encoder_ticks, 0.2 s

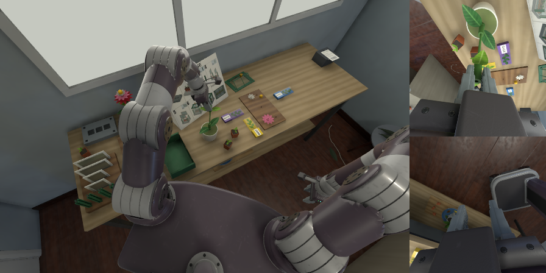R joints 37 50 30 104 0 -3 58, 305 -371 960, 0 0 -100, -100 8 0, 40. L joints 5 49 21 71 31 41 76, 560 159 1093, 8 -33 -94, 97 26 0, 15. Torso joints 936. Base. Camera 7 17 1795, 48 14 -87, 28 -96 0
2466,2615,2386,3228,2049,2010,2706,40,2108,2601,2282,2853,2400,2515,2912,15,936,0,0,2048

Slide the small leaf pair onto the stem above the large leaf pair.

2465,2615,2386,3228,2050,2011,2706,40,2109,2648,2293,2826,2419,2490,2888,10,936,0,0,2048
